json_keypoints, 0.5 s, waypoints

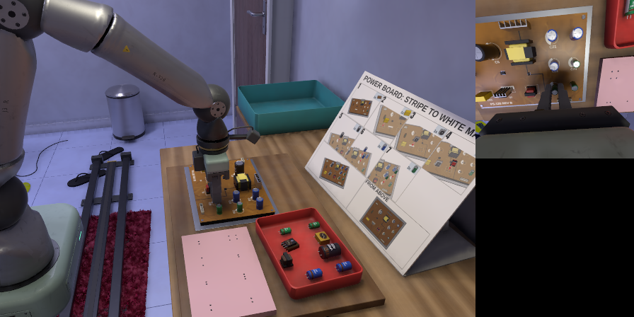R 476 31 53, 0 0 -100, 1 -100 0, 12. Base. Camera 381 -693 561, 17 85 -49, 98 -21 -1
{"arm": {"points": [475.8, 31.3, 173.4, 475.7, 47.6, 53.4, 476.0, 15.2, 53.4]}, "base": [0.0, 0.0, 0.000]}

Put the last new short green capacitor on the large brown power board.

{"arm": {"points": [476.2, 31.6, 166.7, 476.1, 47.3, 46.7, 476.4, 16.1, 46.7]}, "base": [0.0, 0.1, 0.000]}
